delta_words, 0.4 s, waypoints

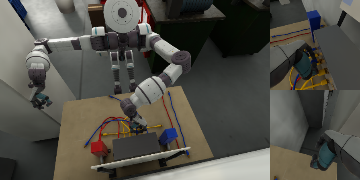R -616 862 416, 44 79 -43, -90 41 -16, 16, tips 24 33 133, 25 84 135, 9 54 93. L 35 934 263, -25 88 -41, -92 -34 -18, 1, tips 23 -42 132, 29 -72 135, 9 -56 78. Base. Camera 1069, 2 83 56, 100 -3 0

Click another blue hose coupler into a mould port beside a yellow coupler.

R down 1 near 1 tipaway 0 open 1t500499500i500501499m500500500 L left 2 up 1 away 2 tipaway 0 close 1t504483491i501518489m500500499 B500500500
